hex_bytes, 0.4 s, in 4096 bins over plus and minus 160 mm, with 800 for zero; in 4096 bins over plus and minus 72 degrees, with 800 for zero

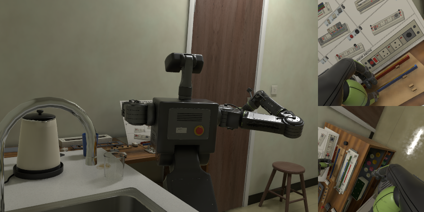R 406 292 1756, -95 29 -7, 20 81 56, 96, tips 15 -12 123, 21 106 124, 4 106 125, -13 107 122, -28 104 102. L 55 487 1999, 0 100 0, 55 1 -84, 11, tips 15 -34 124, 23 -60 125, 6 -60 125, -10 -40 66, -21 -39 60. Base. Camera 534, 1 14 99, 100 -6 0

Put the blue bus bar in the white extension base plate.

7FC7FE7FE80080080000080080080080080080080080080080080080080080080080A7F58E17FC804801E2B800800800800800800800800800800800800800800800800800800
